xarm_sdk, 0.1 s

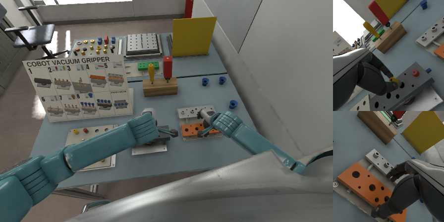R 361 -285 50, 0 0 -100, 98 -18 0, 80, tips 15 -1 125, 24 94 125, 6 94 125. L 381 -50 127, 0 0 -100, -98 17 0, 4, tips 15 -33 125, 16 -60 125, 7 -44 67. Base. Head -17 56. Camera 88 -21 673, 53 -17 -83, -30 -96 0
right.set_servo_cartesian([360.5, -285.4, 50.1, -179.9, 0.0, 79.9])
right.set_gripper_position(706)
right.move_thumb(15.1, -0.8, 124.7)
right.move_index(24.0, 93.9, 125.3)
right.move_middle(6.2, 94.2, 125.3)
left.set_servo_cartesian([381.5, -50.2, 126.6, -179.9, 0.0, -100.0])
left.set_gripper_position(34)
left.move_thumb(15.0, -32.8, 124.5)
left.move_index(15.6, -59.6, 125.4)
left.move_middle(6.8, -43.8, 67.1)
base.move(0.0, 0.0, 0.0)
head.move(-17.2, 56.0)

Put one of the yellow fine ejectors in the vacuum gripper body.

right.set_servo_cartesian([360.7, -285.6, 50.0, -179.9, 0.0, 79.9])
right.set_gripper_position(710)
right.move_thumb(14.8, -0.8, 124.5)
right.move_index(23.9, 94.0, 125.3)
right.move_middle(6.2, 94.4, 125.3)
left.set_servo_cartesian([381.4, -50.2, 121.1, -179.9, 0.0, -100.0])
left.set_gripper_position(0)
left.move_thumb(15.3, -38.7, 123.0)
left.move_index(16.0, -54.3, 124.1)
left.move_middle(6.8, -43.7, 67.7)
head.move(-17.1, 55.9)
